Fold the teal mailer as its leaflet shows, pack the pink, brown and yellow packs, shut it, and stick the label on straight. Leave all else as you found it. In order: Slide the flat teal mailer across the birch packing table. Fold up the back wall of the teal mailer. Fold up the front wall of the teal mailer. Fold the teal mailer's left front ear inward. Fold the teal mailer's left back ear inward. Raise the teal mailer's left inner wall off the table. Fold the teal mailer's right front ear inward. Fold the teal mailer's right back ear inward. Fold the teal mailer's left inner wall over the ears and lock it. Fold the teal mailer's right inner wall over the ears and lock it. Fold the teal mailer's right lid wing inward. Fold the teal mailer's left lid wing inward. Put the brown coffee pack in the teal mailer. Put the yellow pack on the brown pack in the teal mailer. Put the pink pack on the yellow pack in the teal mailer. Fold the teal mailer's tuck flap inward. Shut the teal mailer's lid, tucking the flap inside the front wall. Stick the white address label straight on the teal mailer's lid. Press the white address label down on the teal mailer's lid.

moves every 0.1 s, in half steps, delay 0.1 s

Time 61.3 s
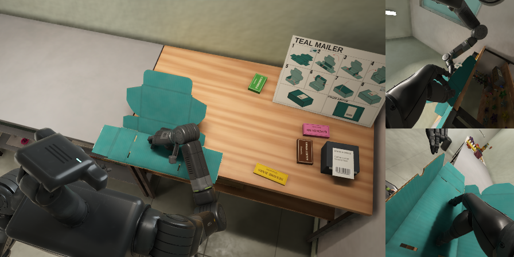C562 R461795386499600505406497534095t516491624i524599626m507601625r490542559l478541553e507773310 L402789361572554543436576512019t516461624i523408628m504446626r490460566l478461560e333760276

Li499514501
Li499514501
Li499514500
Li499513499
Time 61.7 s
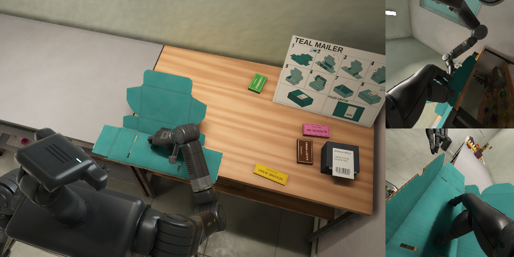C562 R461795386499600505406497534095t516491624i524599626m507601625r490542559l478541553e507773310 L402789361572554543436576512011t516461625i523425629m504445626r490460566l478461560e333760276

Li499513499
hold
Li499506499
Li500501500
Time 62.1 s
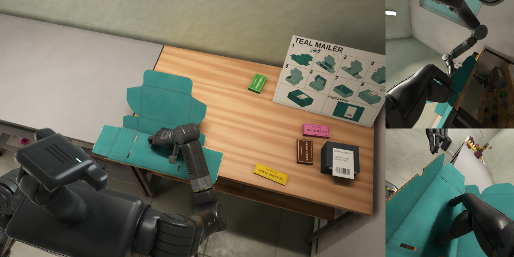C562 R461795386499600505406497534095t516491624i524599626m507601625r490542559l478541553e507773310 L402789361572554543436576512004t515461624i522439628m504445626r490460566l478461560e333760276

L504500511
L512502532i500499500
L518504552i500498500
L521506565i500498500
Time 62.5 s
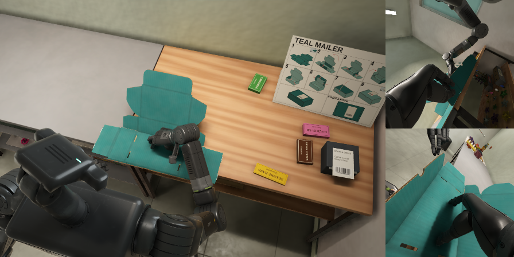C562 R461795386499600505406497534095t516491624i524599626m506601625r490542559l478541553e507773310 L403789364573553543437576512003t515461624i522440628m504445626r490460566l478461560e333761278

L521506565497498501500i500502499
L522506563492494503500i500504499e497518549
L524506557484492506500i499505498m499500499e489512548
L528508553475492511500i499504498m499500499e481504551
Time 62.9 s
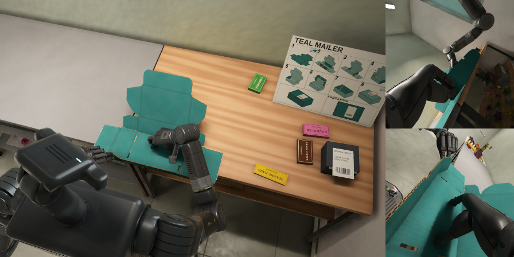C562 R461795386499600505406497534095t516491624i524599626m507601625r490542559l478541553e507773310 L407790374572555543436576510003t515461624i522441627m504446625r490460566l478461560e334766289

L535504547471494515500i500503499
L543500544468498521500m500499501
L549496538469502523500i500501500m501498502
L554492527471506524500m501497503
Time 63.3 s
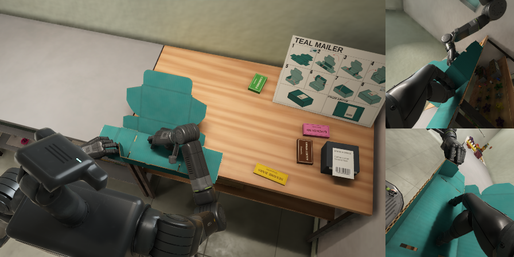C562 R461795386499600505406497534095t516490624i524599626m507601625r490542559l478541553e507773310 L414791384563570533428569493000t515461624i521445626m504446625r490460566l478461560e329766301

L557492515474512523500
Rt499509502r500500499 L558492498478518523500
L555496486483520523500m500501499
Ri499500500m500500501 L551502471485522522500i500498500
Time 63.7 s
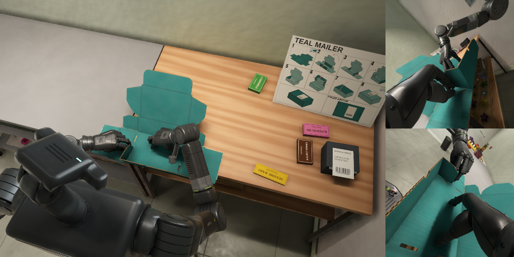C562 R461795386499600505406497534095t516490624i524599626m507601625r490542559l478541553e507773310 L424791385554583516417555490001t515461624i521447625m504444627r490460566l478461560e324763321

L544506461488524521500i501497500
Rt499508502i500501500m500501501 L537510453489524519500i501496500m500501499
Rt499507502r500500501 L526512457491520515500i501496501
Rl501500501 L514508474493512510500
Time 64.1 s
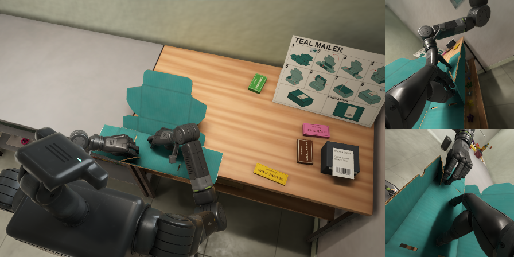C562 R461795386499600505406497534095t516490624i524599626m507601625r490542558l478541553e507773310 L431792377543590502410543500001t515461624i521445625m504446626r490460566l478461560e328763332

L503500499499502502500i499503500
Rt499508502r500500501 L490492526504490491500i499506499
L477490545508482484500i499506499
L466492550508476482500i499505499
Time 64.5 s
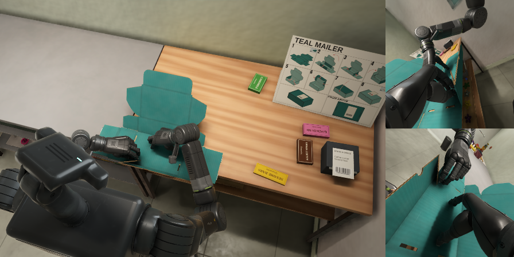C562 R461795386499600505406497534095t516490624i524599626m507601625r490542560l479541554e507773310 L431792377544590502410544499000t515461624i521447625m504446625r490460566l478461560e328763333

L459494545509476480500i500502500
L452498537512476479500i500499500
L446502526515478478500i501497500
L441506512519480478500
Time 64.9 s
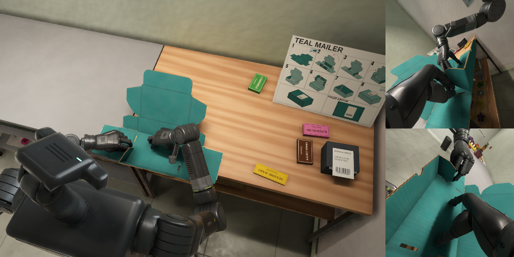C562 R461795386499600505406497534095t516490624i524599626m507601625r490542560l479541554e507773310 L423791385554583516418556489000t515461625i521448625m504446625r490460566l478461560e324762325

L447506504517484482500
L468506503511490490500
hold
hold
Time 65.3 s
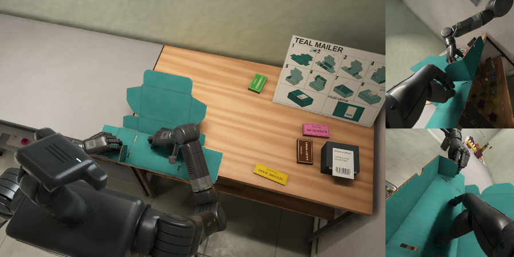C562 R461795386499600505406497534095t516491624i524599626m507601625r490542560l479541554e507773310 L414791386560575529425565488000t515461625i521446625m504446625r490460566l478461560e323763311

L503500503
L500500504
L486498535489506499500
L469496576476512500500
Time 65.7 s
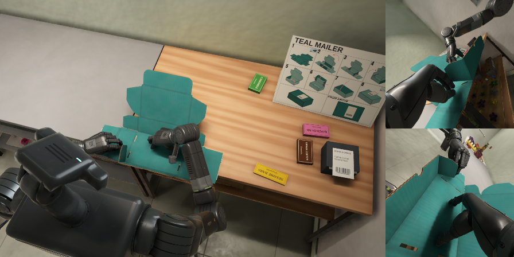C562 R461795386499600505406497534095t516490624i524599626m507601625r490542560l479541554e507773310 L414791387560575528425565488000t515461625i521446625m504446625r490460566l478461560e324763310

L459494609466514502500
L457494617463516503500
L467496619463514503500e526480633
L481500617466514502500e545482631
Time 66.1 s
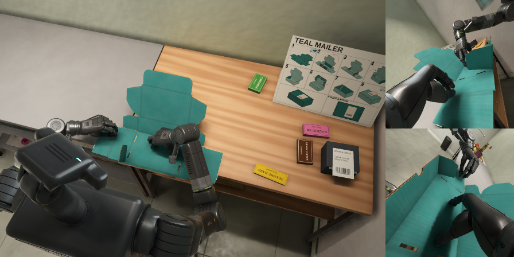C562 R461795386499600505406497534095t516490624i524599626m507601625r490542560l479541554e507773310 L407790405562578506423562482000t515461625i521446625m504446625r490460566l478461560e324761330

L504504610472512503500e564484624
L524508599477510502500e577486610
L542508577483506503500
L553508551488504501500
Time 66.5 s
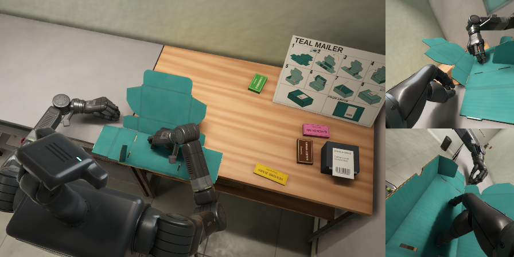C562 R461795386499600505406497534095t516490624i524599626m507601625r490542560l479541554e507773310 L408791424561578487421558477000t515461625i521446625m504446625r490460566l478461560e336758354

L561508521493502501500
L565506502
L547506493
L527502495
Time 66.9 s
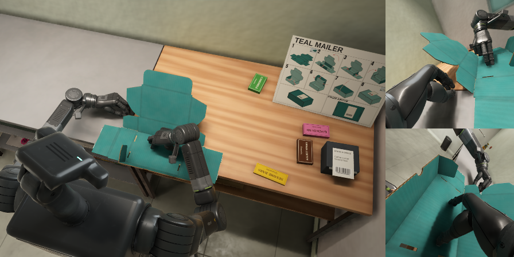C562 R461795386499600505406497534095t516490624i524599626m507601625r490542560l479541554e507773310 L419792427560578482421556476000t515461625i521446625m504446625r490460566l478461560e346758362

hold
L501500503
hold
hold
L493498481502500505500
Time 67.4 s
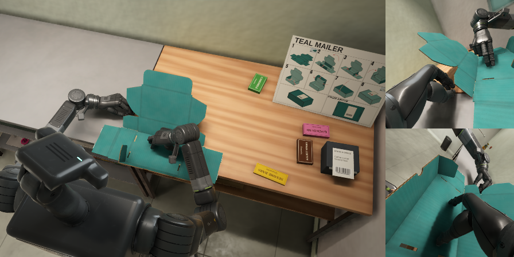C562 R461795386499600505406497534095t516490624i524599626m507601625r490542560l479541554e507773310 L421793427560578483421556476000t515461625i521446625m504446625r490460566l478461560e347759362

L487494461505498509500
L481492445507498514500
L484492444509498515500e432492455
L489496442509496518500i500500501
